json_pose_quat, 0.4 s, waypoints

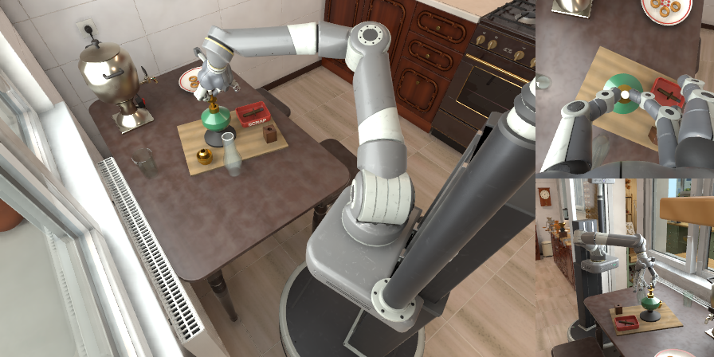R 751 -156 973, 48 -13 -87, -22 -98 3, 9, tips 0 -17 175, 30 95 176, 0 15 177, -30 98 175. Base. Camera 1 469 1656, 40 -48 -78, -81 -59 -5
{"arm": {"position": [0.751, -0.156, 0.973], "rotation": [0.040, 0.961, -0.103, 0.252], "gripper": 0.009, "thumb": [0.000, -0.017, 0.175], "index": [0.030, 0.095, 0.176], "middle": [0.000, 0.015, 0.177], "ring": [-0.030, 0.098, 0.175]}, "base": [0.000, 0.000, 0.000]}

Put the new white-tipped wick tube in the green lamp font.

{"arm": {"position": [0.751, -0.156, 0.945], "gripper": 0.000, "thumb": [0.000, -0.005, 0.170], "middle": [0.000, -0.003, 0.170], "ring": [-0.030, 0.098, 0.176]}}
